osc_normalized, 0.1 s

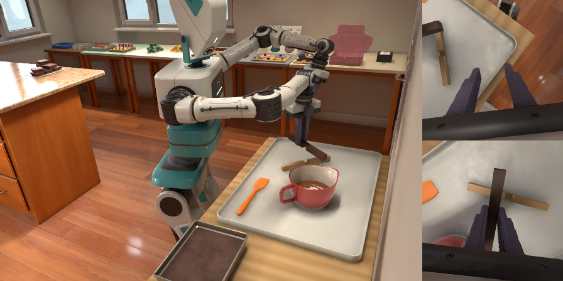R 470 -4 134, -1 -1 -100, 81 58 -1, 17. L 484 218 207, -28 -16 -95, -48 88 0, 44. Base. Camera 426 -1265 762, -22 87 -44, 97 22 -7

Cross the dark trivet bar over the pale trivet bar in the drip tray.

[0.018, 0.101, -0.088, 0.001, 0.005, -0.036, 0.99, 0.003, 0.029, 0.020, -0.011, 0.012, -0.001, 0.31, 0.000, 0.000, 0.000]
